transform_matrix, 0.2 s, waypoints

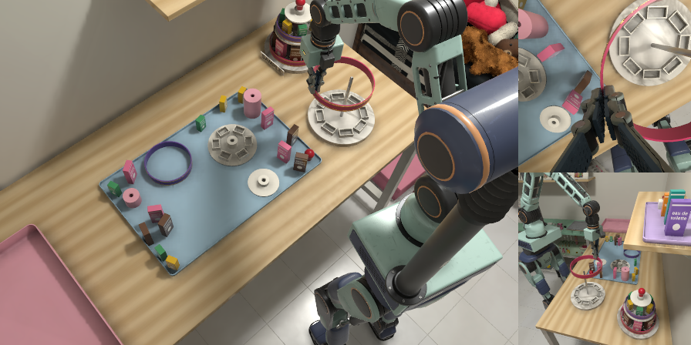R 523 27 240, -1 0 -100, -10 -99 0, 2. Base. Camera -231 583 1374, 44 -22 -87, -43 -90 2
matrix: 0.995 -0.102 -0.006 0.523 -0.102 -0.995 0.003 0.027 -0.007 -0.003 -1.000 0.240; gripper: 0.002
base: 0.000 0.000 0.000

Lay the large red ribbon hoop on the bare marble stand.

matrix: 0.998 -0.068 -0.001 0.529 -0.068 -0.998 0.002 0.012 -0.001 -0.002 -1.000 0.197; gripper: 0.000
